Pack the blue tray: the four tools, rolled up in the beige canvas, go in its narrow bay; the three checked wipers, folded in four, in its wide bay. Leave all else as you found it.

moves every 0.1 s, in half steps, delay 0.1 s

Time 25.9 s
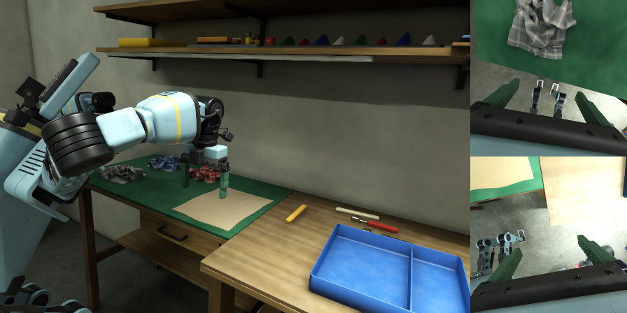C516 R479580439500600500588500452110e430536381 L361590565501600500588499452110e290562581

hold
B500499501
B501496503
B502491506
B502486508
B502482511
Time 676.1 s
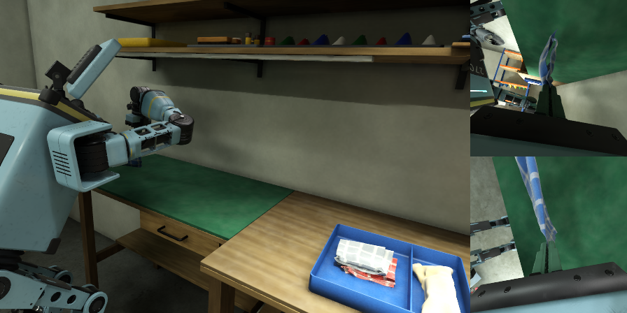C516 R386583586485599508548500588003e447555532 L335584615575552459548500587003e230567596

hold
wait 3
R502500499 L498500501
R506500498501500502500 L494500502
R507498497 L493500503
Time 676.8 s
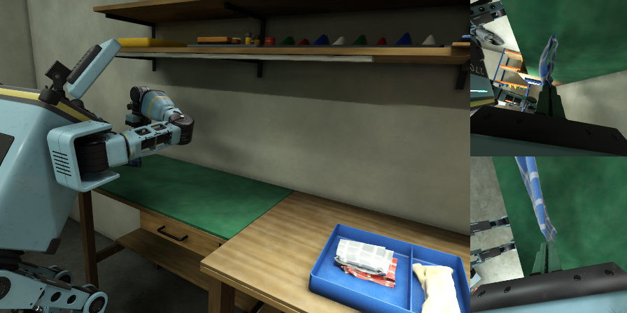C516 R386583586485599508548500588003e447555531 L334584615575552459549500587003e230567596

R507498497 L493500503
R507498497 L493500505
R509500496 L492500506
R500500500 L500500500
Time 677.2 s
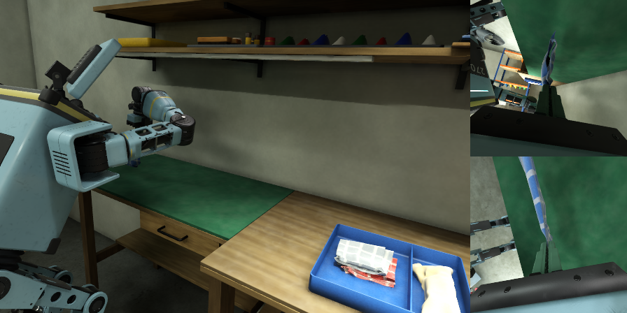C516 R388583585484598508548501588003e449556530 L333584616575552459549500587003e229567595

hold
hold
hold
hold
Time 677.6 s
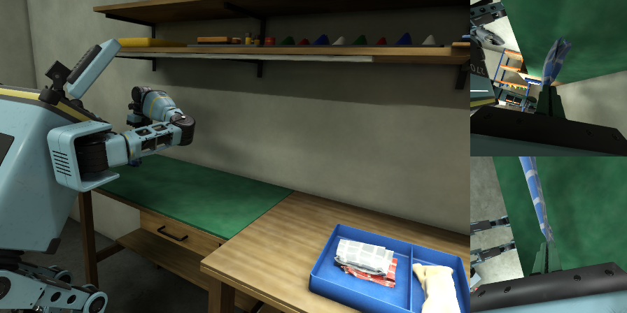C516 R387583585484598508548501588003e448556530 L333584615575552459548500587003e230567595

hold
hold
hold
hold
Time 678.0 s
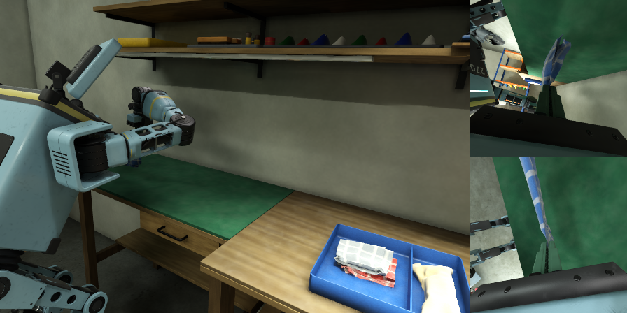C516 R387583585484598508548501587003e448556530 L333584615575552459548500587003e230567595

hold
hold
hold
hold
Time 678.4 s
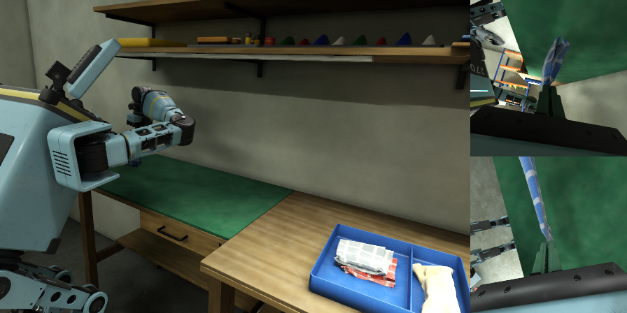C516 R387583585484598508548501588003e448556530 L333584615575552459548500587003e230567595

hold
hold
hold
hold
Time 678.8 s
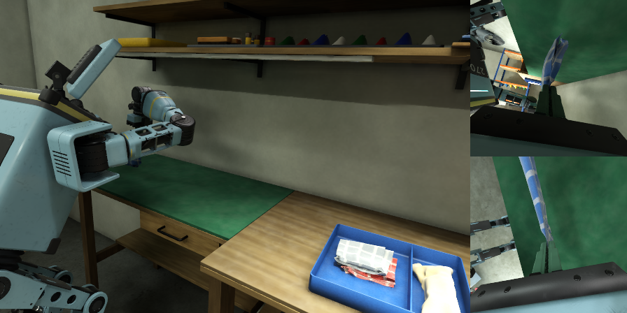C516 R387583585484598508548501588003e448556530 L333584615575552459548500587003e230567595

hold
R497516493 L495514493501500502500
R493532488 L492530486502500504500
R490544482 L490540481502500506500
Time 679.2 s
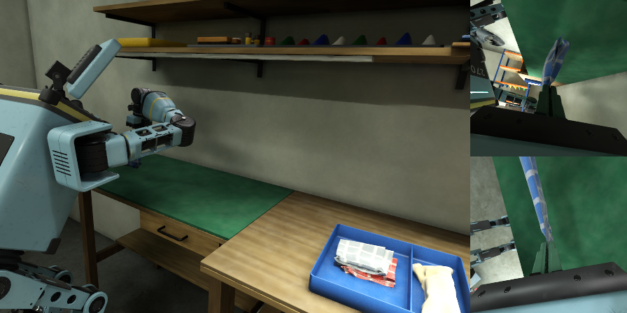C516 R386587584484598508548501588003e449558530 L333587614574554459548500587003e228568594

R491546484 L490544482502500506500
R498550496498500501500 L498546494500500506500
R507548512494500502500 L507546510498500510500
R514546522493500503500 L512546523496500510500
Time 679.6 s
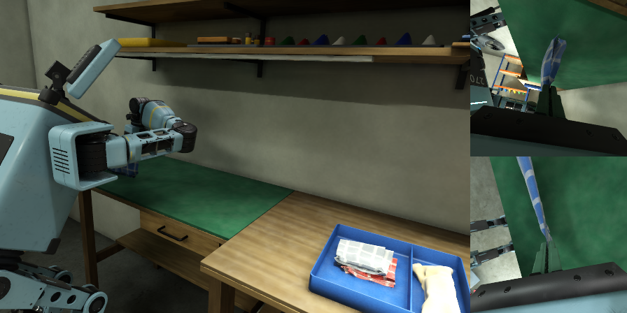C516 R386597583484598506549503587003e450564530 L332597613571558459549502587003e228570594

R516542528493500503500 L514542529495500509500
R518538532493500503500 L518540532497500508500
R518538532493500503500 L518538532498500510500
R518538532494500500500 L518536533496500510500
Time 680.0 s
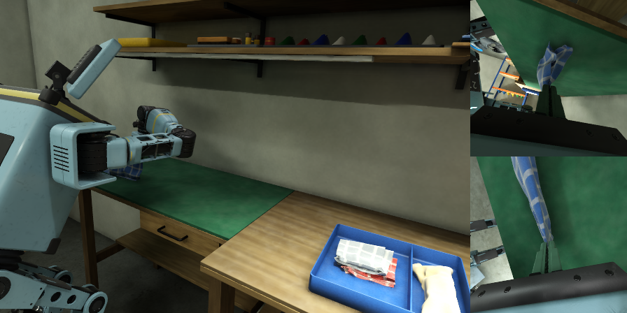C516 R389606590481598500548509587003e448569531 L336606619567561457549508587003e236573599

R520536533494500500500e486508513 L518536533495500509500e541508524
R520536533493500503500e484508513 L518538533497500508500e540506522
R518536533493498503500 L517536534497500508500e539506520
R520536533494500500500 L516536532498500510500
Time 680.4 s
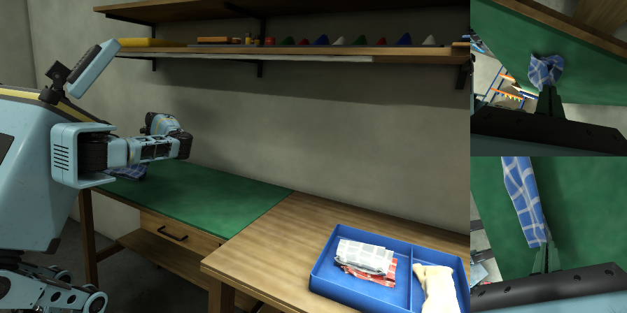C516 R394614597479598494548515587003e444572535 L340614627563563454548514586003e245575605

R520536531494500500500 L518536533498500510500
R520536533492500501500 L518536533495500509500
R518534533492500501500 L518536533495500509500
R518528532494500502500 L516530532498500510500
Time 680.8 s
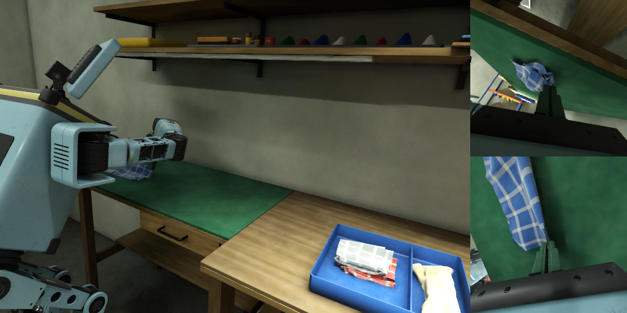C516 R398622605478597488547521585003e437575539 L344622634558565452548521586003e256578609

R517522530494500502500 L515522531498502510500
R514516522494500502500 L513516525497502508500
R511512515496500502500 L510514518498500505500
R507508510498500501500
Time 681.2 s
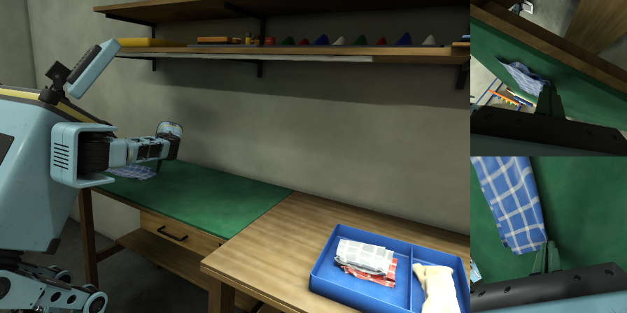C516 R401626610476596484547526585003e430576543 L347625639554567449547526584003e266579611

L500508506
L500508504
hold
R503500501500500500515 L502508504503500503515
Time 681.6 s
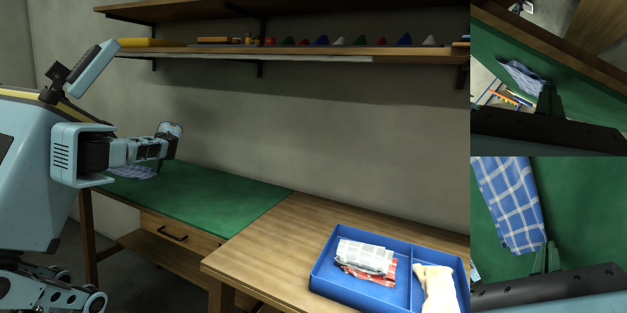C516 R401626610476596484547526585003e429576543 L347625640554567449547526584003e266579611

R504500505500500500510 L504504509505500507510
R506500508500500500507 L507498512505500507509
R505498511 L507494512505500507500
R505498513500500500503 L507496512504500505504
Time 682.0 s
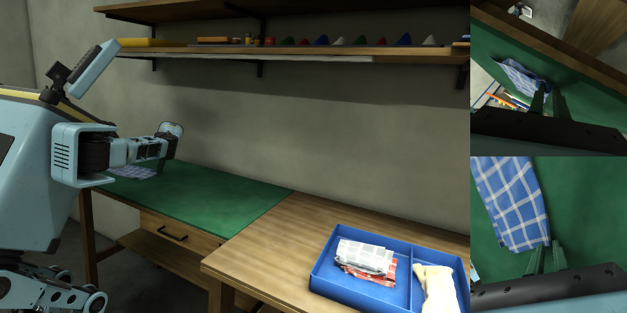C516 R402626612475596484547526585017e428575544 L348626642551571451546526585017e269578612

R507498517 L508496514503502503500
R508496514 L508496514503502503500
R504484505503500497500 L504486505509502507500
R500470496506500493506 L498472496515504511506
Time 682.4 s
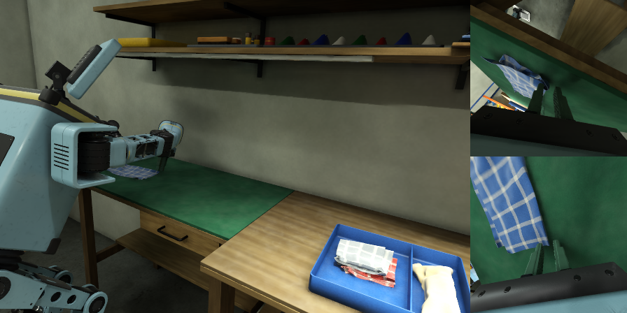C516 R403625615476596485547525585020e424573546 L350624644548574453547524585020e272576613

R496460484507500491500 L493464488521504513500
R493462477508500488500e545482479 L489466479524506516500
R489476470509498490500e548486475 L480478467524504520500e461458495
R485492465508498492500e544496475 L475492456522502521500e458464492
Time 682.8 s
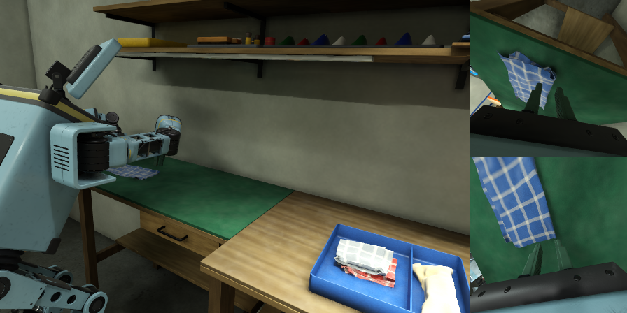C516 R402617610484598491548516586026e434570541 L347617640536587466547515587026e266568612

R483502459508500492500 L473502451521502519500
R482504458506500493503 L470506450520504517503
R481506456506500493500 L470506450520504517500
R479508457506500493500 L469506448521502519500
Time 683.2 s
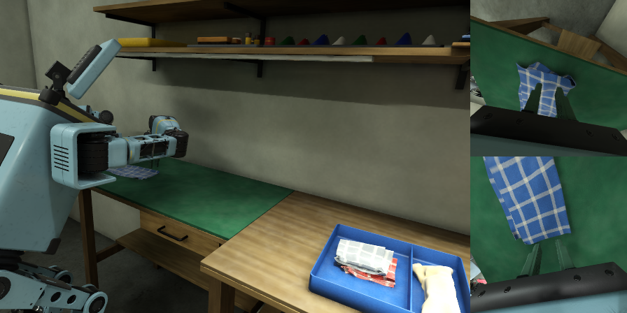C516 R398618600490599497549508587029e442571536 L341618629523595481547507588029e257563610

R480508458506500493500 L472504449520502517500
R483506459506500493500 L473506451519502518500
R485504465504498494500 L476504458518502516500e490482496
R488504471504500494500 L478504464514502513500
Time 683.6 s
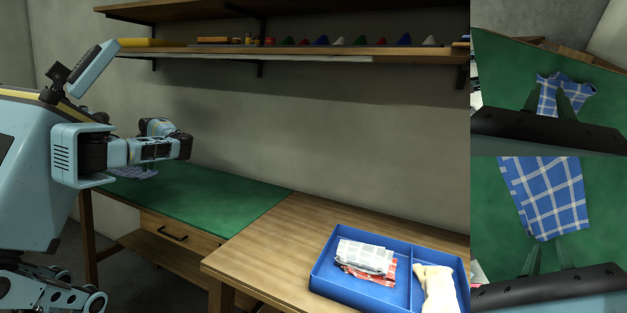C516 R394619592496600501549501587029e447572532 L335619618509599496548499588029e253560609

R488504477503500497500 L484502472510502509500
R493504483501500497500e507494495 L488502481508500508500
R496502491 L494500492
hold
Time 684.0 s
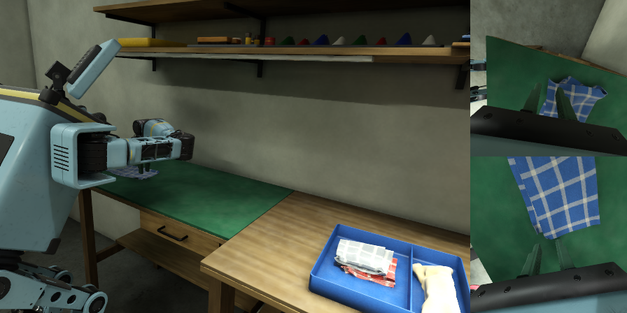C516 R392620588498600503549498587029e448571531 L332620614504600502548496588029e253559608

hold
hold
R501510502502498499500 L499510503
R502522504 L498522505498498501500
R500528504 L497526508498496501500
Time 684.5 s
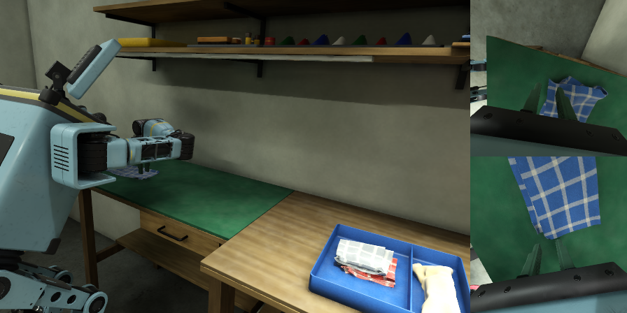C516 R392622588499600504548498588029e448573531 L332621614504600501548497588029e253560608

R500526504 L497524508500494500500
R500522504 L498522505
R499518503 L500518504500498500500
R501512502 L499510503500498500500
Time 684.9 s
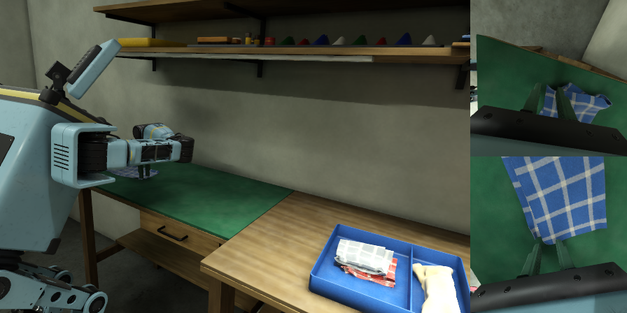C516 R392627589498600504548498588029e447575531 L331626615504600501545498589029e253562609

hold
R500500500
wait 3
R500502500
R500504500 L500504500
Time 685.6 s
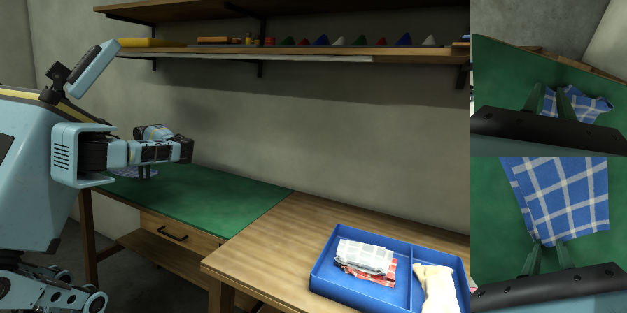C516 R392628589498600504548498588029e447576531 L331627616504600501544497590029e253562609

R500506500 L500506500
R500506500 L500506500
R500506500 L501506502
R500508500 L500506500
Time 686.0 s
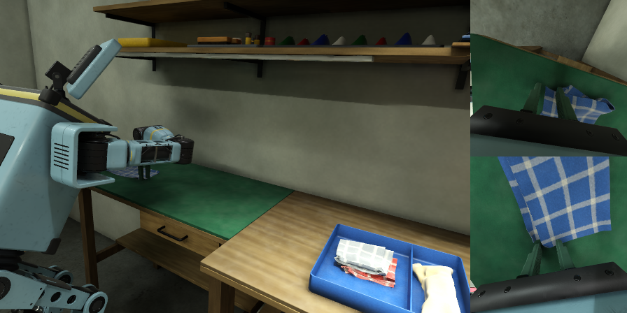C516 R392629589498600504548498588029e447576531 L331628616504600501544497590029e253563609

R500508500 L500506500
L500506500
L500508500
hold
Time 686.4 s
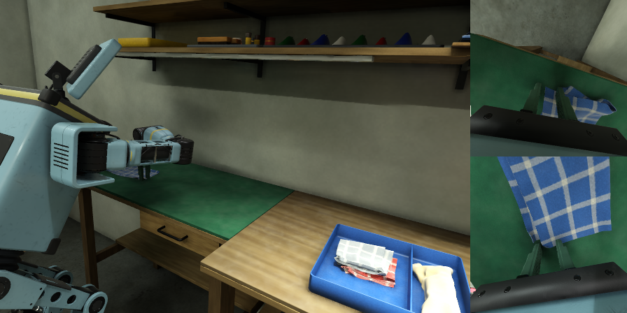C516 R392629589498600504548497588029e447576531 L331629616504600501544497590029e253563609

L500508500
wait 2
R500506500500500500496 L501508502498500501496
R501506502 L502508504
R502508504500500500492 L502506504500500500494
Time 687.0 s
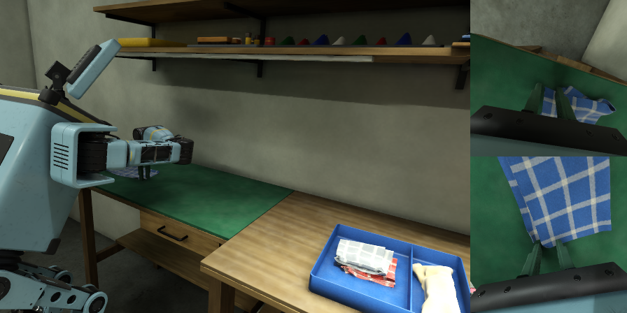C516 R392629589499600504548497588026e447576531 L331629616504600502544497590025e253563609

R502506506 L502508504
R504506505500500500495 L502508504500500500496
R505506507 L502506506
R502508506499500498497 L502508506501500502495
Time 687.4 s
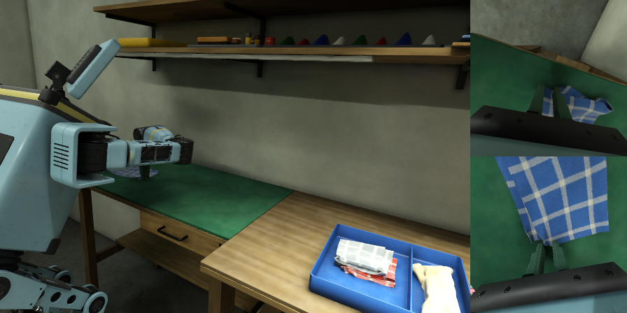C516 R393629590498600504548497588016e447576532 L332629617505600502544496590017e253563609

R505508507 L502508506
R504508505500500500500 L502506504
hold
hold
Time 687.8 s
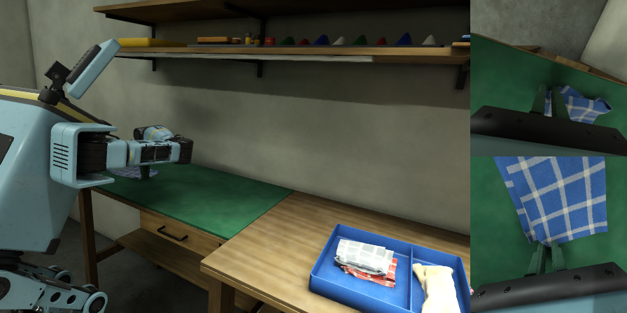C516 R393629590499600504548497588013e447576532 L332629617504600503544496590012e254563609

R504508505500500500496 L502508506500500500497
R505508507500500500494 L505508507500500500494
R505508507 L502508506
R503508503499500498497 L502508506
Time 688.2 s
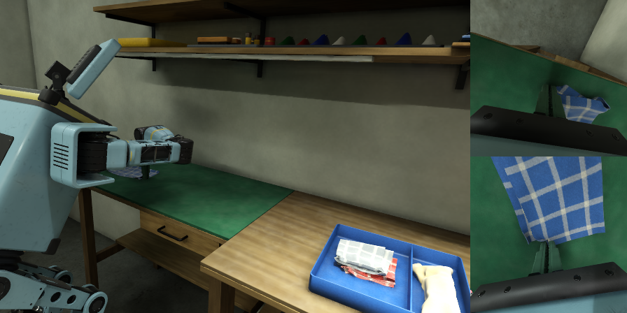C516 R393629591499600505548497588004e447576532 L332629618504600503544496590003e254564609

R503508503
hold
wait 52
R503502503 L502502506
R504496505 L503496507
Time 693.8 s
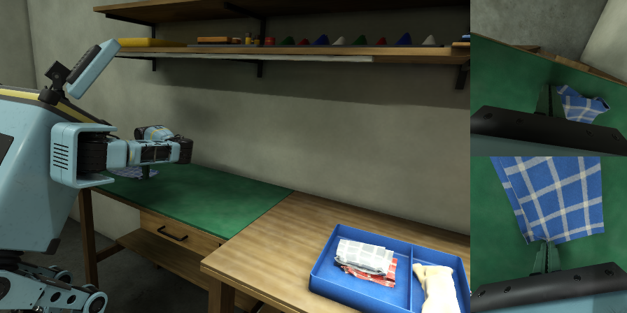C516 R394629592499600505548496588002e446576532 L333629618504600503544496590003e255563609

R504490505 L503490507502500499495
R502482504 L502482504
R502478504 L502478504500500500500
R502478506 L503478503
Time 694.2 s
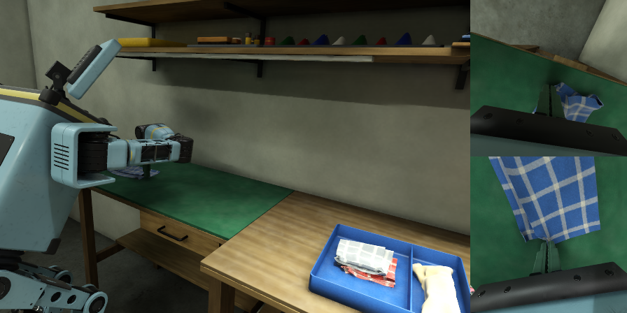C516 R394626592499600505548496588002e446574532 L333625620504600503544495590002e255562609

R502476506 L503476503
R502476504 L502476504
R500486500 L501486502
R500496500
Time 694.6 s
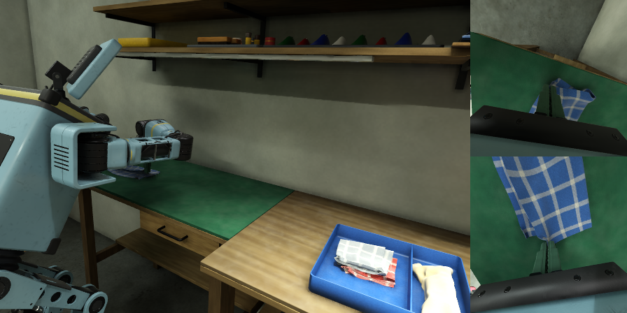C516 R395621593499600504548496588002e446572533 L333621620504600503544495590002e255561609

hold
hold
hold
R500480500502500504500 L501482502499500498500
R500460500500500506500 L503460503496500495500
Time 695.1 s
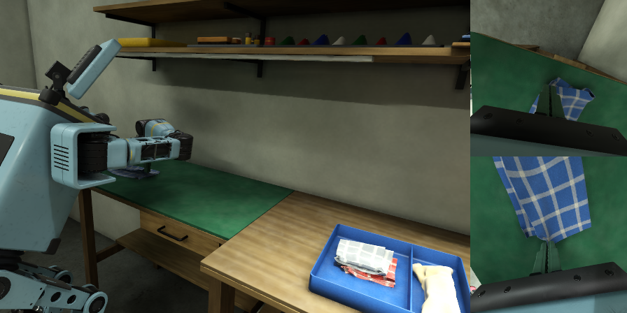C516 R395619593498600505548497588002e446572533 L334620620505600503544495590002e255560609

R502438499501498508500 L506438504492500492500e494474496
R500426500503496512500 L507426506492500492500
R499416498504496514500 L506414504492500491500
R498414494504496514500 L504414498490500491500
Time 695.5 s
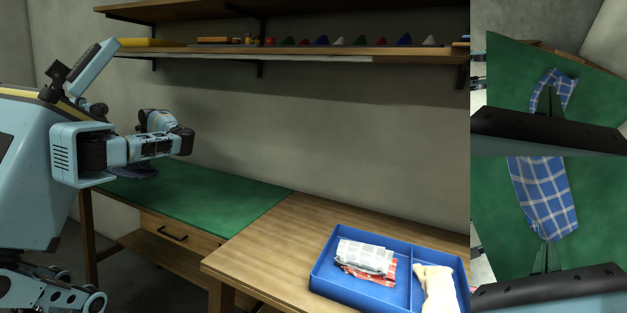C516 R395604593490599507546499589002e448565531 L335603621511599497544498590002e253555608

R493410490504498514500e509464492 L502410495491502489500
R491410484504500514500e511462489 L499410492490502487500e490474491
R489412479506500515500e513466484 L496414486490502487500e486470488
R485410476509502516500 L494412481492504486500
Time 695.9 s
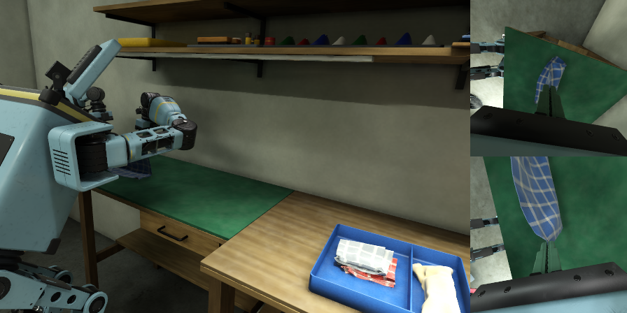C516 R393583590479597511545500589002e451557528 L335583619521597490545500589002e251549606

R485418474507504517500 L493418477492504486500
R485420474506504515500 L493420477492502486500
R487428475505502513500 L493430479493502488500
R489436479507502510500 L492436482493502490500
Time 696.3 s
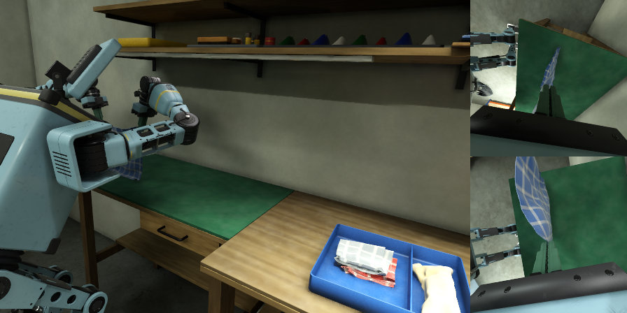C516 R390566584469594517547500588002e453552525 L333566614530594484547500588002e249546604

R490448482504502509500 L494448485493502490500
R491456484504502509500 L495458489496502491500
R493468490503502507500e506486489 L496468491498502494500
R496476491 L499476492498502496500
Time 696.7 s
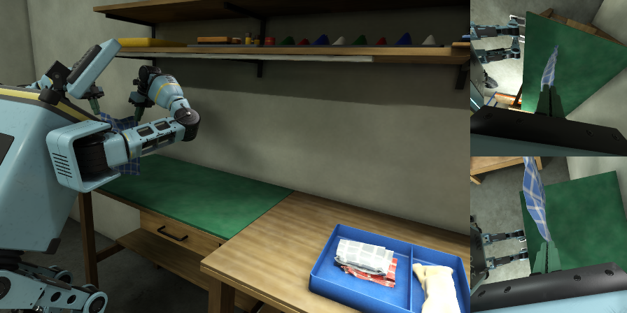C516 R388556580464591520549500587002e454548523 L332556611536591480548500587002e248544603

R498486494501500502500 L500488496
L500496500
hold
hold
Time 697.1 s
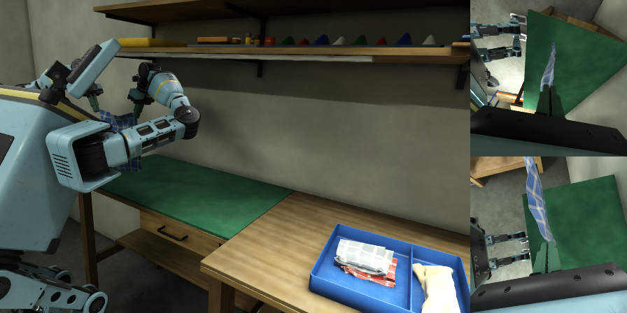C516 R388554579463591520549500587002e454547523 L332554611537591480549500587002e248543603

hold
hold
hold
R502502499 L496500502
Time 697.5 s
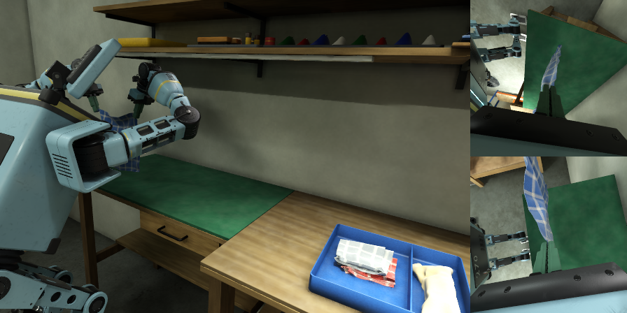C516 R388554579463591520549500587002e454547523 L332554611537591480549500587002e248543603

R506502498 L494500502
R507500497 L494500502
R506500498 L494500502
R506500498 L494500502
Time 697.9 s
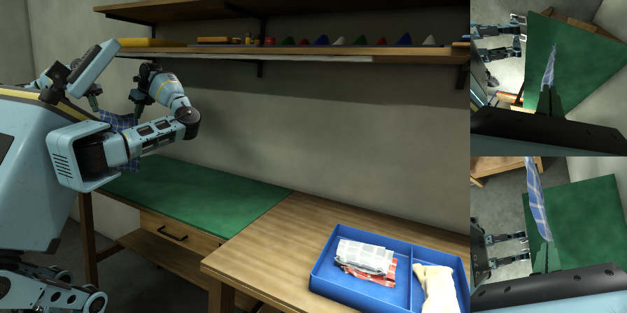C516 R389554579463591520549500587002e454548522 L330554611537591480549500587002e247544603

R507500497 L493500505
R507500497 L493500505
R506500498 L494500502e493494494
R504500498
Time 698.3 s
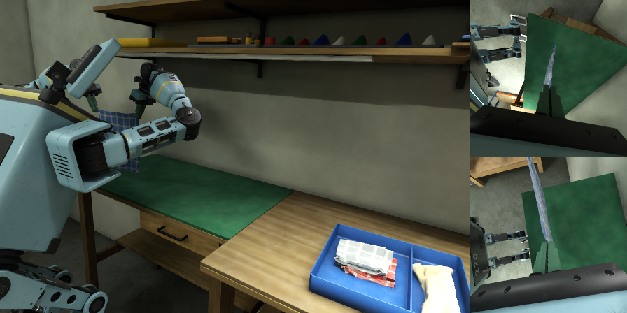C516 R390554578463590520549500587002e455548521 L329554612537591480549500587002e246543602

L498500501
hold
hold
hold
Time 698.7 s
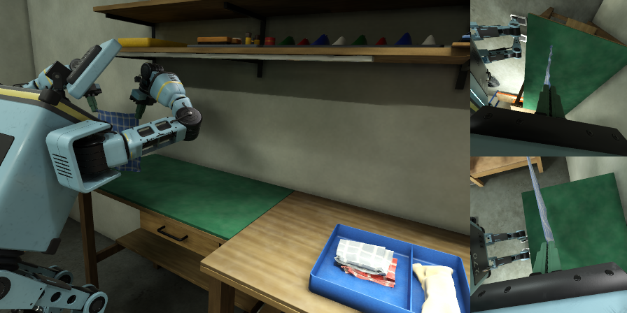C516 R390554578463590520549500587002e455548521 L329554612537591480549500587002e246543602

hold
hold
hold
hold
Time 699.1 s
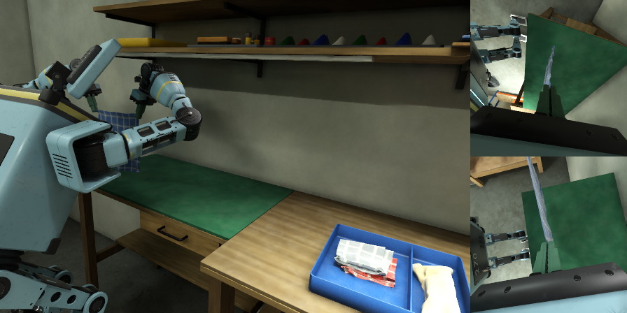C516 R390554578463590520549500587002e455548521 L329554612537591480549500587002e246543602

hold
hold
R500518500499500498500 L501518502
R501538502498500496500 L503538503502498504500
R507552517498500494500 L509552516500498506500
